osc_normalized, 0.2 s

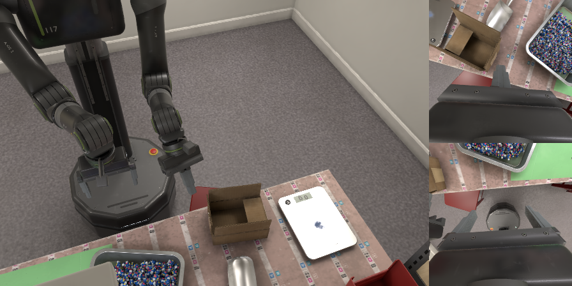R 588 -9 225, 0 0 -100, 0 -100 0, 110. L 627 195 162, 56 12 -82, 21 -98 0, 0. Camera 1187 46 1044, -60 23 -76, 34 94 2

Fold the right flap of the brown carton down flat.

[0.000, 0.000, 0.000, 0.000, 0.000, 0.000, -1.00, 0.057, 0.017, -0.109, -0.025, 0.082, -0.014, 1.00]
